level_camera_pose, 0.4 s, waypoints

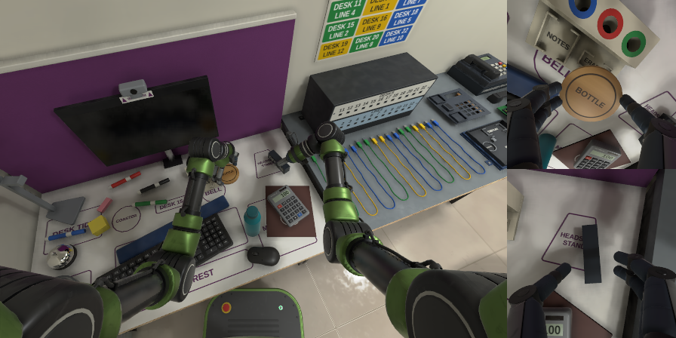R 126 775 547, -31 87 39, 79 0 61, 62, tips 0 -39 145, 12 40 147, -12 40 147. L -103 771 482, 0 100 1, 56 -1 83, 83, tips 0 50 145, 12 -50 147, -12 -50 147. Base. Head 0 57. Camera 1597, 0 84 54, 100 0 0
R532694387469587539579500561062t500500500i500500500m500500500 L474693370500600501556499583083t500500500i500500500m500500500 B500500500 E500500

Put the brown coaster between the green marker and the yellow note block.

R531694387469587540579500561062t500499500i500499500 L432690356499600500521500598068t500481499i500517500m500517500
